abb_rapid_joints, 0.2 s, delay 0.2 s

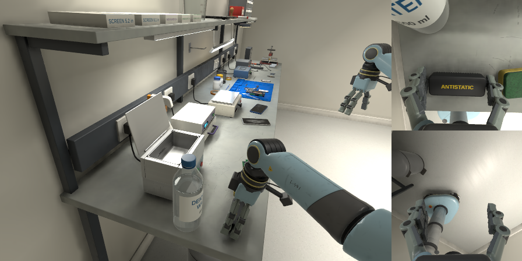R joints 30 0 86 0 -115 0, 516 -241 968, 0 0 -100, 0 -100 0, 104. L joints -6 26 96 17 -81 48, 370 427 807, 15 15 -98, 70 -71 0, 102. Torso joints 572. Camera 28 723 1308, 79 -39 -47, -42 -91 4
T_ROB_R: MoveAbsJ [29.6,0.0,86.1,0.0,-115.2,0.0], vmax, fine, tool0;
T_ROB_R: g_MoveTo 104.0;
T_ROB_L: MoveAbsJ [-5.8,26.3,95.6,17.1,-80.6,48.1], vmax, fine, tool0;
T_ROB_L: g_MoveTo 102.5;
Set_torso [572.4];

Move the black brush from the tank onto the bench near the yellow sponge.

T_ROB_R: MoveAbsJ [29.5,0.0,86.2,0.0,-115.2,0.0], vmax, fine, tool0;
T_ROB_L: MoveAbsJ [-6.5,27.5,99.1,18.0,-83.1,49.5], vmax, fine, tool0;
T_ROB_L: g_MoveTo 104.0;
